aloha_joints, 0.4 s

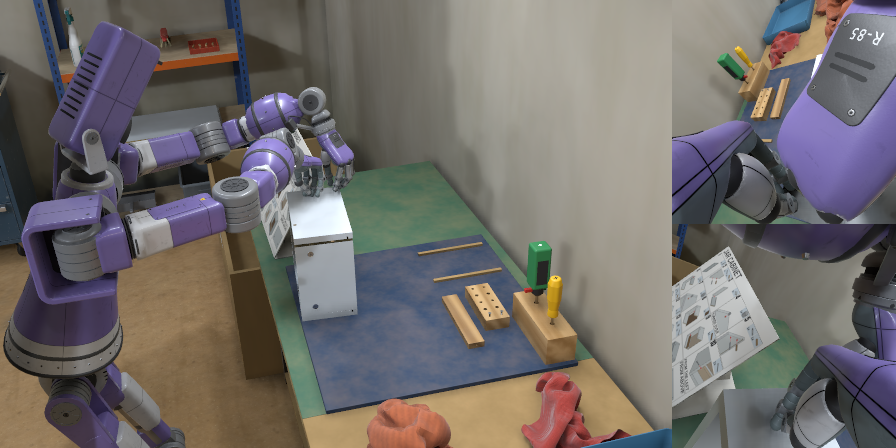R joints 104 -12 -89 60 68 -54 31, 521 262 1100, 7 6 -100, 68 73 9, 0, tips 11 48 118, 20 41 121, 7 52 125, -13 50 122. L joints 90 37 -47 57 -104 90 142, 593 284 1105, -12 17 -98, -62 76 21, 6, tips 15 -39 125, 22 -60 128, 4 -60 128, -12 -55 121. Torso joints 507. Base. Camera 300 -1506 1999, 14 86 -49, 98 -20 -6
[1.567, 0.645, -0.823, 0.994, -1.821, 1.573, 2.477, 0.06, 0.015, -0.039, 0.125, 0.022, -0.060, 0.128, 0.004, -0.060, 0.128, -0.012, -0.055, 0.121, 1.823, -0.210, -1.546, 1.039, 1.188, -0.939, 0.545, 0.00, 0.011, 0.048, 0.118, 0.020, 0.041, 0.121, 0.007, 0.052, 0.125, -0.013, 0.050, 0.122, 0.507, 0.000, 0.000, 0.000]

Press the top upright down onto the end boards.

[1.518, 0.646, -0.831, 0.984, -1.829, 1.528, 2.455, 0.07, 0.014, -0.039, 0.124, 0.022, -0.067, 0.125, 0.004, -0.054, 0.125, -0.012, -0.055, 0.121, 1.781, -0.210, -1.564, 1.024, 1.168, -0.913, 0.538, 0.00, 0.014, 0.045, 0.118, 0.024, 0.046, 0.124, 0.004, 0.050, 0.125, -0.013, 0.051, 0.122, 0.506, 0.000, 0.000, 0.000]
